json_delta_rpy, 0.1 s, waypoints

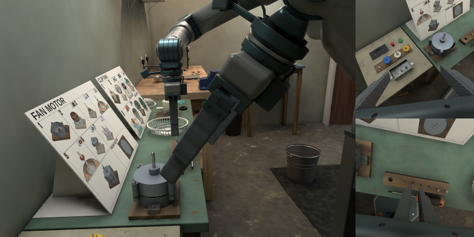R 478 -235 103, 0 1 -100, -16 -99 -1, 17. L 520 216 235, 45 -36 -82, -63 -78 0, 128. Base. Camera 603 570 403, -16 -94 -30, -98 18 -5

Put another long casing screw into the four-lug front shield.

{"right": {"position": {"x": -14.6, "y": -68.9, "z": -15.4}, "rotation": {"roll": -0.4, "pitch": 0.0, "yaw": -0.8}}, "left": {"position": {"x": 0.0, "y": 0.3, "z": 0.0}, "rotation": {"roll": -0.5, "pitch": -0.4, "yaw": 0.2}}, "base": {"forward": -0.7, "left": 0.7, "turn_left": 0.0}}
